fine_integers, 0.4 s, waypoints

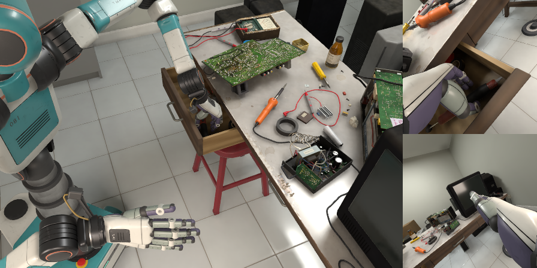R 493 -58 310, 23 91 -34, 97 -18 19, 27, tips 56 104 74, 27 141 91, 4 150 97, -17 141 92, -40 121 80. L 394 420 36, -24 -14 -96, -83 -48 28, 40, tips 15 -20 122, 21 -75 123, 4 -75 123, -12 -76 120, -28 -78 107. Camera 724 -377 976, -27 61 -75, 92 39 -1
49328,-5815,31039,-15653,-14928,-12915,2661,5554,10376,7414,2687,14101,9134,441,14973,9688,-1740,14120,9233,-4010,12120,7994,39419,41957,3594,25097,-14424,-2071,3969,1515,-2024,12209,2118,-7473,12272,409,-7512,12269,-1242,-7612,11972,-2785,-7768,10708

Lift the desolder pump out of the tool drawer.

49278,-5794,31090,-15639,-14933,-12923,2634,5499,10359,7417,2680,14130,9128,437,14969,9694,-1732,14177,9186,-4005,12118,7979,39493,41944,2060,25120,-14432,-2033,3965,1474,-2040,12236,2113,-7460,12297,412,-7459,12302,-1245,-7635,11970,-2774,-7766,10708
